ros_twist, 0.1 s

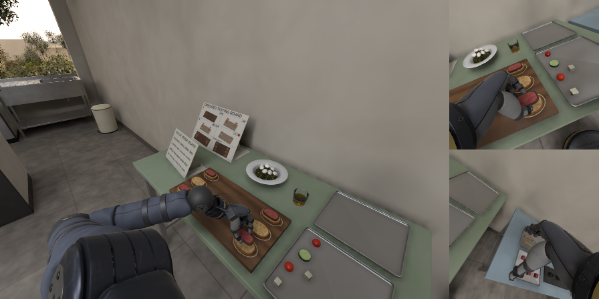R 501 -260 313, 0 0 -100, 100 0 0, 96, tips 15 -12 123, 21 106 124, 4 106 125, -13 107 122, -28 104 102. L 387 308 79, 3 -37 -93, -100 -8 0, 17, tips 15 -25 124, 15 -69 125, 6 -44 67, -10 -42 60, -22 -40 54. Base. Camera 107 70 619, 54 67 -51, 78 -63 0

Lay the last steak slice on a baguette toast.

right_twist: {linear: {x: 0.000, y: 0.000, z: 0.000}, angular: {x: 0.00, y: 0.00, z: 0.00}}
right_gripper: {position: 0.096}
right_thumb: {thumb_x: 0.000, thumb_y: 0.000, thumb_z: 0.000}
right_index: {index_x: 0.000, index_y: 0.000, index_z: 0.000}
right_middle: {middle_x: 0.000, middle_y: 0.000, middle_z: 0.000}
right_ring: {ring_x: 0.000, ring_y: 0.000, ring_z: 0.000}
right_little: {little_x: 0.000, little_y: 0.000, little_z: 0.000}
left_twist: {linear: {x: 0.003, y: -0.014, z: -0.071}, angular: {x: 0.00, y: 0.00, z: 0.00}}
left_gripper: {position: 0.002}
left_thumb: {thumb_x: 0.000, thumb_y: 0.000, thumb_z: 0.000}
left_index: {index_x: 0.000, index_y: 0.000, index_z: 0.000}
left_middle: {middle_x: 0.000, middle_y: 0.000, middle_z: 0.000}
left_ring: {ring_x: 0.000, ring_y: 0.000, ring_z: 0.000}
left_little: {little_x: 0.000, little_y: 0.000, little_z: 0.000}
cmd_vel: {linear: {x: 0.000, y: 0.000}, angular: {z: 0.00}}
